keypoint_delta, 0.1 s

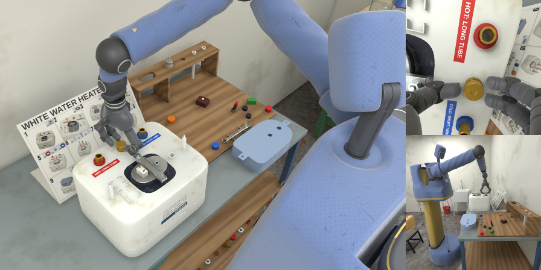R -202 898 852, 0 100 4, -81 -3 58, 36, tips 0 -30 158, 15 27 159, -15 29 160. Base. Camera 1113, 5 70 71, 100 -7 0

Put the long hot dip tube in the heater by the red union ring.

R501493502496501502503501497t500500500i500501501m500500500 B500500500
